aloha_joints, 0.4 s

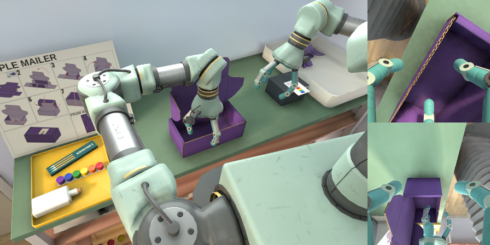R joints 99 51 -91 98 -95 97 38, 489 -210 169, -6 38 -92, -93 32 20, 89, tips 0 -53 146, 45 26 146, -45 26 146. L joints 88 18 -89 105 -122 110 120, 428 25 75, -9 -1 -100, 35 94 -4, 85, tips 0 50 147, 44 -25 147, -44 -25 146. Torso joints 317. Base. Camera -54 230 665, 67 -18 -73, -26 -97 0
[1.542, 0.323, -1.559, 1.829, -2.131, 1.914, 2.099, 0.60, 0.000, 0.050, 0.147, 0.044, -0.025, 0.147, -0.044, -0.025, 0.146, 1.727, 0.892, -1.583, 1.714, -1.664, 1.699, 0.663, 0.63, 0.000, -0.053, 0.146, 0.045, 0.026, 0.146, -0.045, 0.026, 0.146, 0.317, 0.000, 0.000, 0.000]

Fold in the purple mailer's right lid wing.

[1.440, 0.321, -1.609, 1.802, -2.207, 1.833, 2.115, 0.59, 0.000, 0.050, 0.147, 0.044, -0.025, 0.147, -0.044, -0.025, 0.146, 1.706, 0.690, -1.585, 1.281, -1.596, 1.759, 0.411, 0.51, 0.000, -0.046, 0.146, 0.035, 0.020, 0.146, -0.035, 0.020, 0.146, 0.317, 0.000, 0.000, 0.000]
